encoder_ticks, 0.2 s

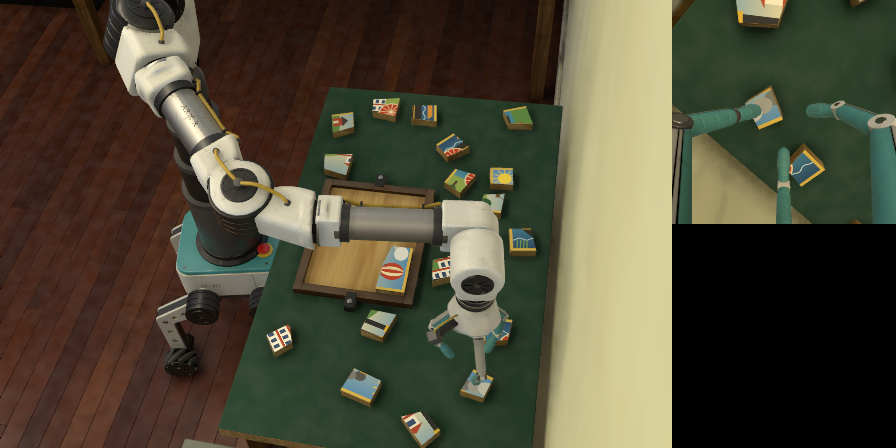R joints 64 61 -63 60 78 -87 -101, 572 -649 60, 0 1 -100, -12 99 1, 60, tips 0 -37 199, 31 18 199, -31 18 199. Torso joints 379. Base. Camera 479 -1351 1354, -9 61 -78, 99 1 -10
2781,2741,1336,2728,2930,1062,900,60,0,-37,199,31,18,199,-31,18,199,379,0,0,2048

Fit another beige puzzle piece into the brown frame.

2797,2695,1333,2614,2911,1085,866,60,0,-37,199,32,18,199,-32,18,199,379,0,0,2048
